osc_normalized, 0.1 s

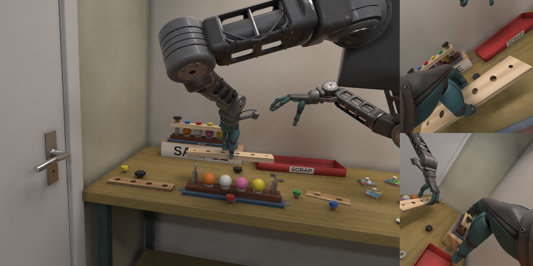R 355 -261 1097, 38 32 -87, 67 55 50, 96, tips 15 -12 123, 21 106 124, 4 106 125, -13 107 122. L 405 53 981, -1 0 -100, -55 84 1, 48, tips 16 -14 125, 21 -77 125, 4 -77 125, -13 -77 122. Base. Camera -126 874 1263, 63 -75 -22, -76 -65 6

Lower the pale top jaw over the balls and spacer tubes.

[0.000, 0.000, 0.000, 0.000, 0.000, 0.000, -1.00, 0.000, 0.000, 0.000, 0.000, 0.000, 0.000, 0.000, 0.000, 0.000, 0.000, 0.000, 0.000, -0.080, 0.086, 0.046, -0.002, 0.001, -0.022, 0.31, 0.000, 0.000, 0.000, 0.000, 0.000, 0.000, 0.000, 0.000, 0.000, 0.000, 0.000, 0.000, 0.000, 0.000, 0.000]
